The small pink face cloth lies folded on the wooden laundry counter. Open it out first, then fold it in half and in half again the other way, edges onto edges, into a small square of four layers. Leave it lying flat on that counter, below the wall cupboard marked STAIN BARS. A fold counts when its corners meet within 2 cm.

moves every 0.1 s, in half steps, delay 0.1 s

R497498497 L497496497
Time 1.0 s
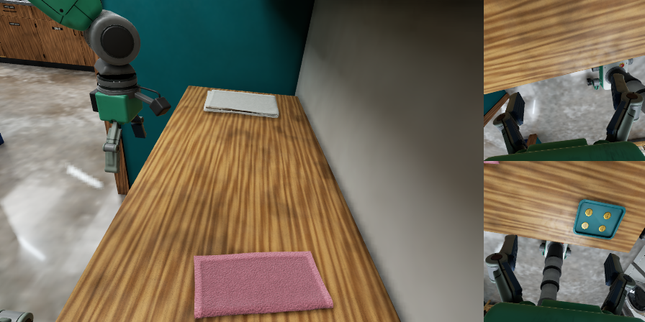C533 R461569263500600500494500400116e415495194 L450578370500600500494500400116e393470335

B500503500
B501510501
B503521501
R499496507 B504531502
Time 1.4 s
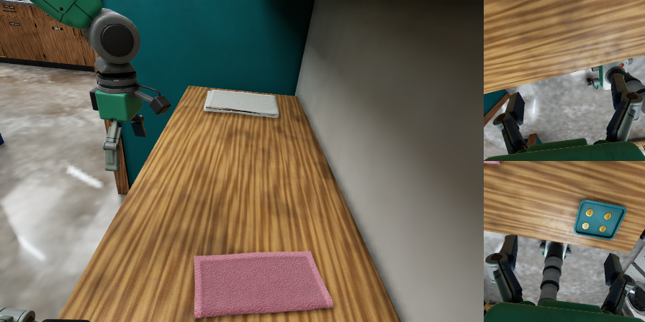C533 R461569264500600501494501400116e416495195 L450577371500600500494500400116e394470336

L500504514 B505541503
B506550504
B507557504
B508562504
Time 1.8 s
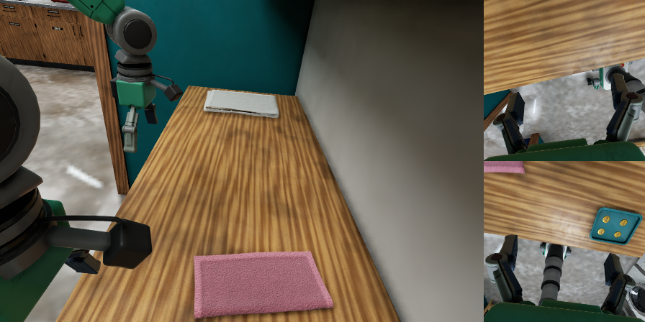C533 R465569284500600500495500400116e419495213 L453577391500600500495500400116e397470354

B508565505
B508567505
B508568505
B508568505
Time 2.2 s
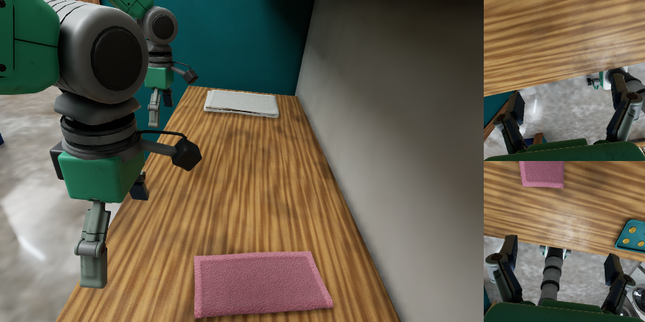C533 R470569314500600500497500400116e425495241 L456578421500600500497500400116e400470381

B508565505
B508561504
B507556504
B506549504
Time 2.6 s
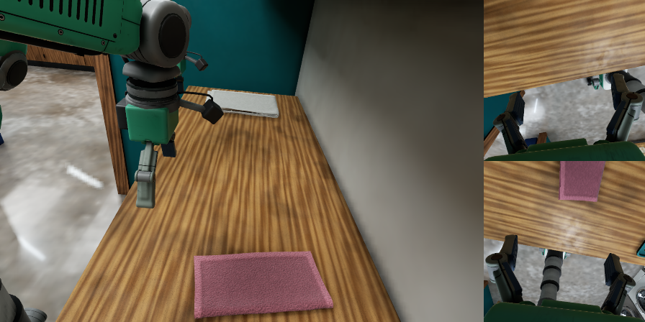C533 R474569344500600500498500400116e430495269 L459578450500600499498499400116e403470409

B505541503
B504532502
B503521501
B501511501
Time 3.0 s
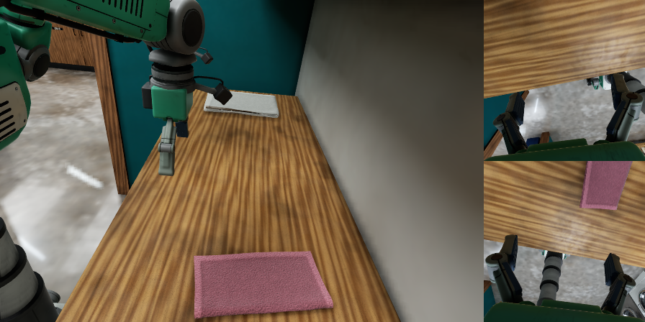C533 R476569360500600500499500400116e433494287 L460578466500600499499499400116e405470426

hold
hold
hold
hold
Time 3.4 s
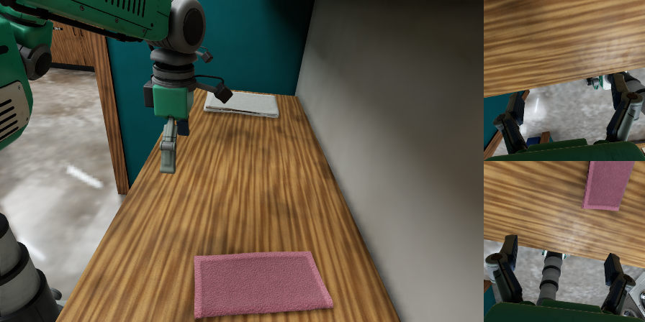C533 R476569361500600500499500400116e434494289 L460577467500600500499500400116e405470428

hold
hold
hold
hold
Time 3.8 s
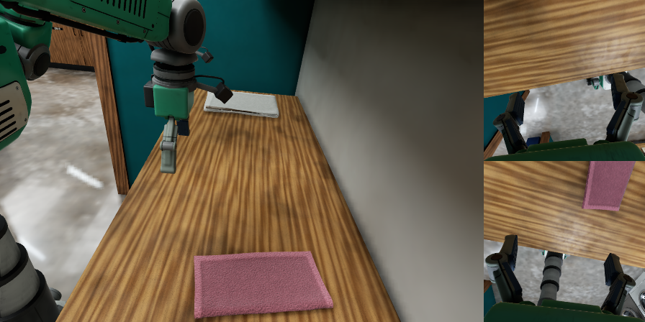C533 R476569362500600500499500400116e434495291 L460578468500600500499500400116e405470430

hold
hold
L497496497
Le495496534
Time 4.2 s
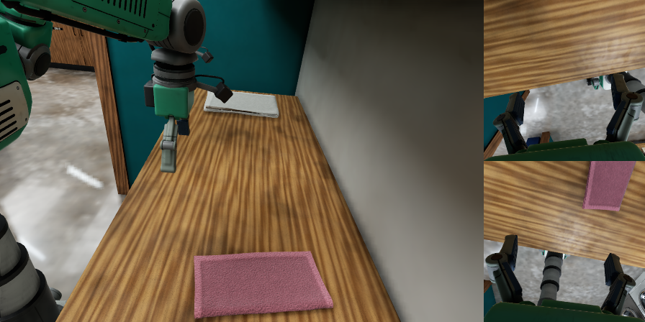C533 R476569362500600500499500400116e434495291 L460578468500600500499500400116e405470430

Le482492564
Le478494574
Le481498571
Le481502571
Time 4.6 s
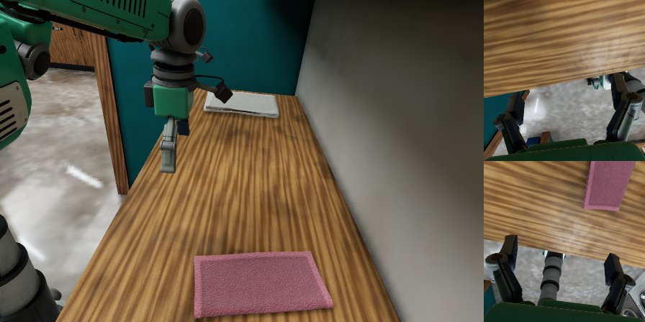C533 R476569362500600500499500400116e434495291 L460578469500600500499500400116e401468440

Le482506572
Le482510572
Le485514572
Le486518574
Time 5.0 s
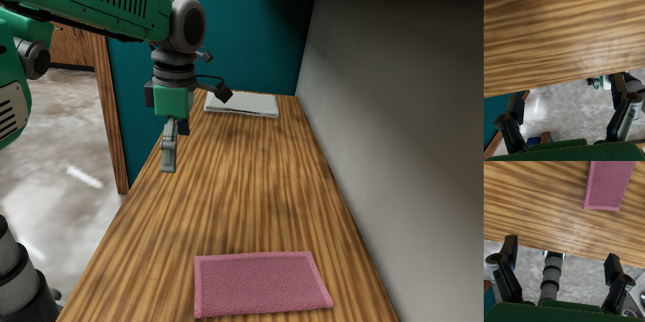C533 R476569362500600500499500400116e434495291 L460578469500600500499500400116e396468455

Le486522576
Le486528576
Le489534576
Le489540576
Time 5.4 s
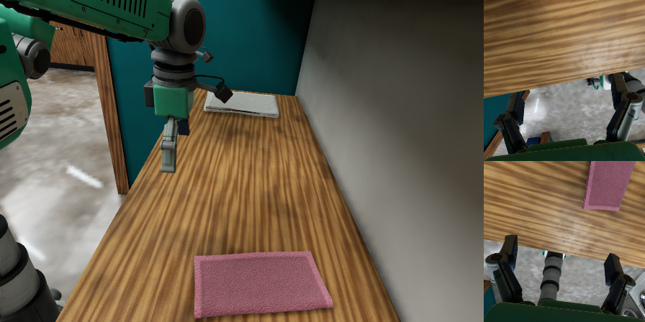C533 R476569362500600500499500400116e434495291 L460578469500600500499500400116e391472470

Le491546578
Le493552578
Le495558576
Le498564574
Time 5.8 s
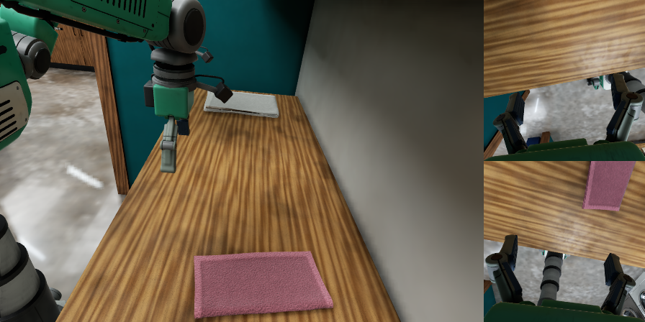C533 R476569362500600500499500400116e434495290 L460578469500600500499500400116e388481487

Le500570571
Le505574566
Le507578561
Le509580554
